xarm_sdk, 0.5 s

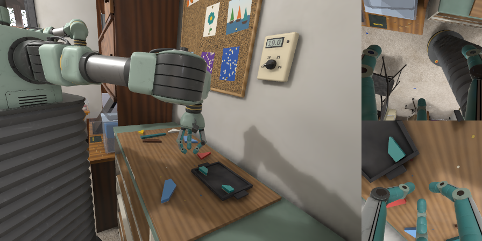R 316 -528 80, 0 0 -100, 7 100 0, 29, tips 0 -23 147, 20 12 147, -20 11 146. L 417 176 296, 0 0 -100, 0 -100 0, 142, tips 0 82 147, 71 -41 147, -71 -41 147. Base. Camera -256 -720 374, 88 37 -29, 41 -91 8
right.set_servo_cartesian([316.1, -528.0, 80.0, -179.8, 0.1, 176.1])
right.set_gripper_position(176)
right.move_thumb(0.0, -22.6, 146.7)
right.move_index(19.7, 11.5, 146.8)
right.move_middle(-19.8, 11.3, 146.5)
left.set_servo_cartesian([417.0, 175.6, 295.5, -179.9, 0.1, 0.0])
left.set_gripper_position(850)
left.move_thumb(0.0, 82.0, 146.6)
left.move_index(71.1, -41.0, 146.5)
left.move_middle(-71.1, -41.0, 146.5)
base.move(0.0, 0.0, 0.0)

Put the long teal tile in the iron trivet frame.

right.set_servo_cartesian([399.2, -378.3, 80.0, -180.1, 0.4, 193.9])
right.set_gripper_position(180)
right.move_thumb(0.0, -22.7, 146.7)
right.move_index(19.5, 12.0, 146.9)
right.move_middle(-19.9, 11.4, 146.4)
left.set_servo_cartesian([417.1, 175.6, 295.5, -180.0, 0.1, 0.0])
base.move(0.1, 0.1, 0.0)
